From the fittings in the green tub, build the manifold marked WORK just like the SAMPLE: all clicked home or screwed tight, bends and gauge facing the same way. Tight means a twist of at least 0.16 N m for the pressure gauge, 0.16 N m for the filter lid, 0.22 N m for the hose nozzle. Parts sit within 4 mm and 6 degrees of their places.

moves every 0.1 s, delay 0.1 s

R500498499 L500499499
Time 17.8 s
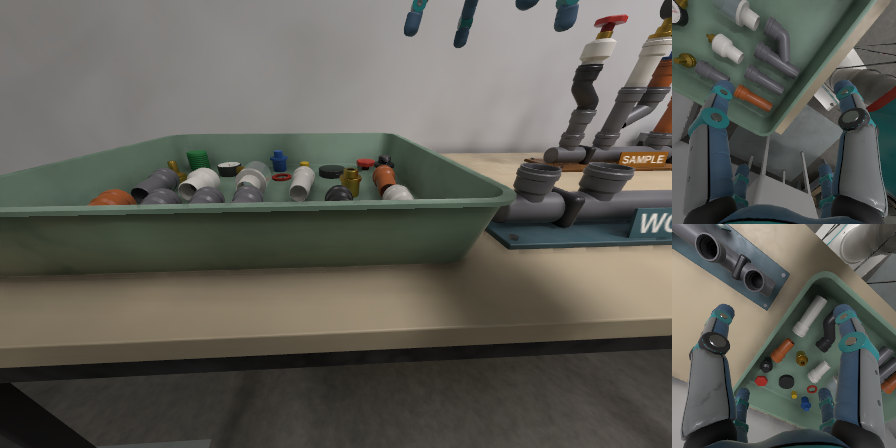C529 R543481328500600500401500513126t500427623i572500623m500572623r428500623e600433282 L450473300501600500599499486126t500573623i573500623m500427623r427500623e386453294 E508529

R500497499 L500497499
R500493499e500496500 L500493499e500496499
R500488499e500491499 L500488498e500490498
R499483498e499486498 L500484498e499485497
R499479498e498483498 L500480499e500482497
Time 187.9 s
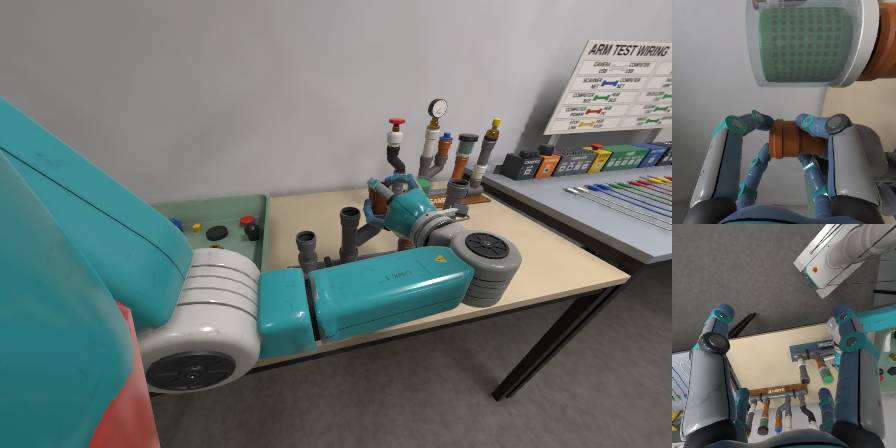C533 R593482289500600500427500568126t500427623i572500623m500572623r428500623e609437219 L526544350461499592564571528036t500526623i524500622m500477622r472500622e476543283 E543533

Li473501485r532501483
Li473501486m499525486
hold
Lt500482492i479501490m499520490r525501489
Lt500494498i492500497m500507497r509500497
L500500499t500501500i501500500m500499500r499500500
Lt500502500i502500500m500498500r499500500
L500499499t500503500i502500500m500497500r498500500
L500499498t500504500i503500500m500497500r497500500
L501499496t500505500i506500500m500493500r496500500
L505499486t500503500i507500500m500492500r495500500e502498502
L507498475i505500500r499500500e502498502
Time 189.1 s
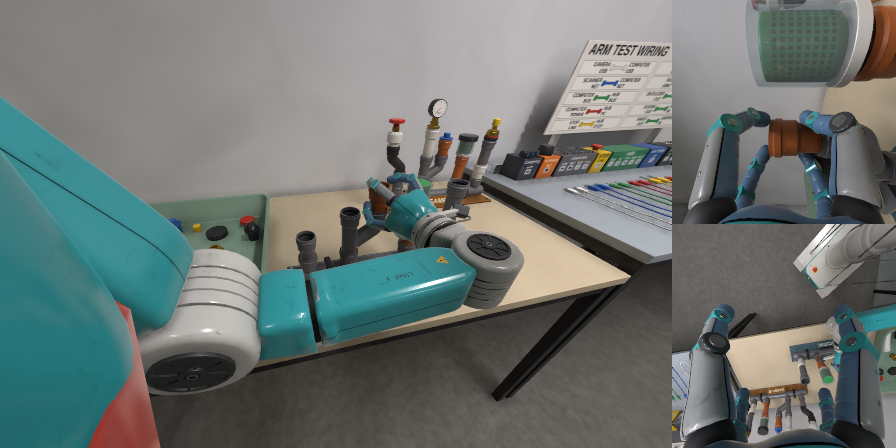C533 R593482289500600500427500568126t500427623i572500623m500572623r428500623e609437218 L526545349462499592565571528048t500532623i530500623m500471622r467500623e476543282 E543533

L499498468500501498500i502500501m500498501e494504489
L487499465499503495500e480512475
L471500472497507490500e462517466
L459501483495509487500e447517468
L450502492493510487500e437513478
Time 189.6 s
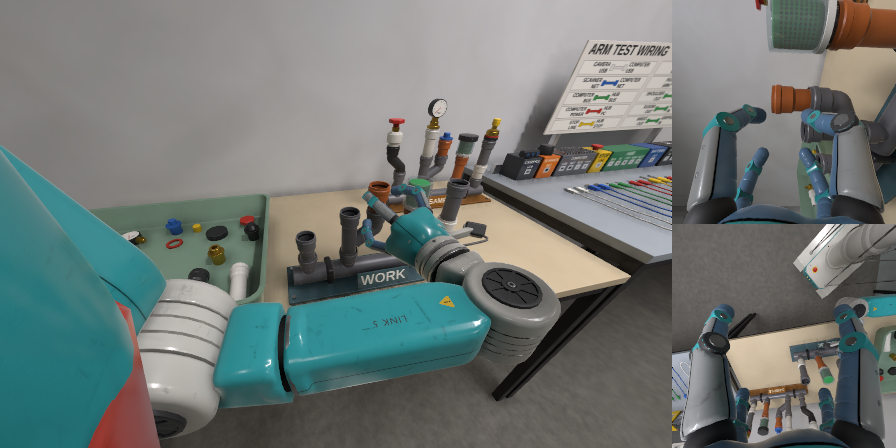C533 R593482289500600500427500568126t500427623i572500623m500572623r428500623e609437218 L522545334467504594572566522055t500534623i534500623m500466623r465500623e468547274 E543533

L448503498492511488500
L446504503491511489500
L447505507490511490500
L448506512489510492500
L449506516488510493500e434482505
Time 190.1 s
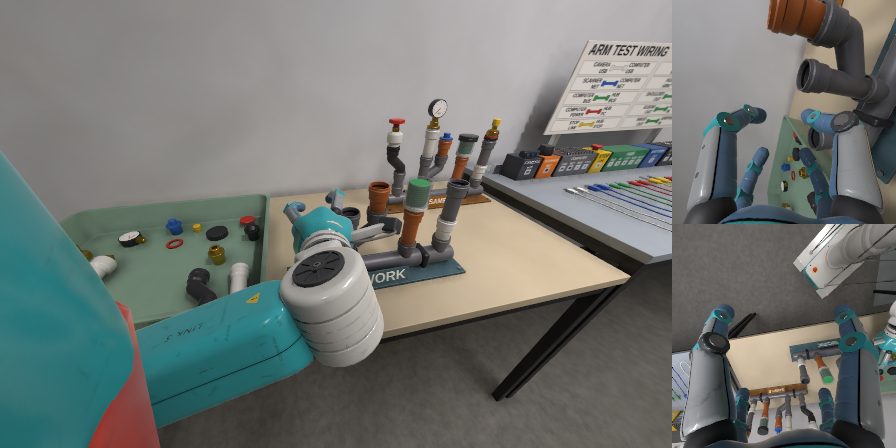C533 R593482289500600500427500568126t500427623i572500623m500572623r428500623e609437219 L495549334489525596587550497054t500534623i534500623m500466623r466500623e431549265 E543533

L452508520486510495500e436476512
L454509524485509496500e441472516
L458510526484508498500e449469521
L463510527483508499500e456467526
L468511529482507500500e464466531
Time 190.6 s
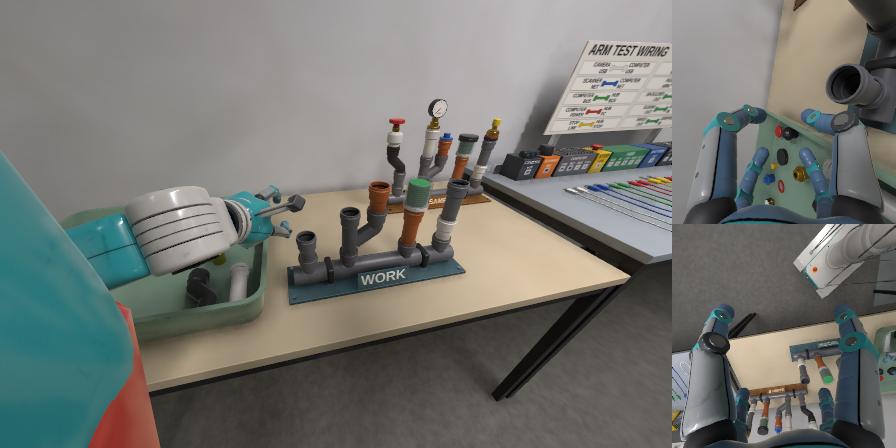C533 R593482289500600500427500568126t500427623i572500623m500572623r428500623e609437219 L470555345509549587588538470054t500534623i534500623m500466623r466500623e398536272 E543533

L471512530481505501500e472467535
L475512530481504502500e481469537
L479511529482503503500e488471538
L482510529481502503500
L485510529481501503500
